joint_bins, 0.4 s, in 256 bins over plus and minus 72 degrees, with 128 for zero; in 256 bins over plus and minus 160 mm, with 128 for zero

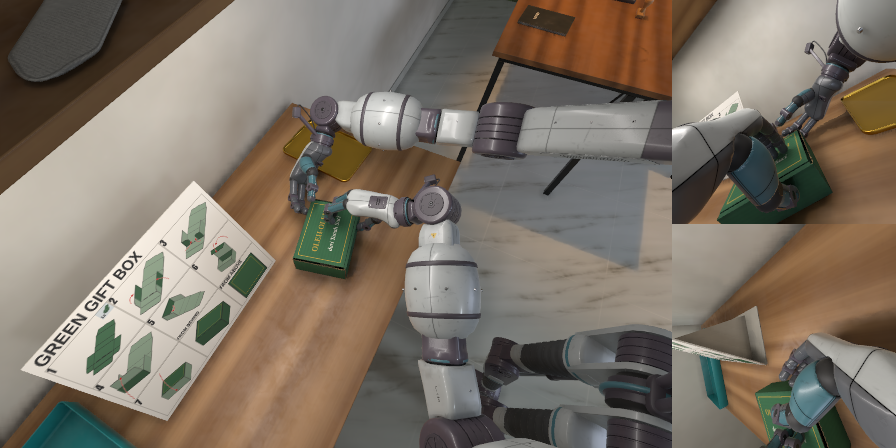R joints 55 22 -37 45 100 -88 41, 738 -106 85, -54 84 0, 47 30 -83, 41, tips 22 27 153, 30 88 154, 6 89 154. L joints 32 7 -59 102 -34 -89 69, 615 -112 71, 40 10 -91, -88 -23 -41, 58, tips 22 -19 153, 30 -97 155, 6 -98 154. Torso joints 563. Base. Camera 415 285 830, 26 -43 -87, -89 -46 -3

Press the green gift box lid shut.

129 128 128 127 128 128 128 86 128 128 128 128 128 128 128 128 128 128 128 128 126 127 130 129 120 128 129 129 128 128 128 128 128 128 128 128 128 128
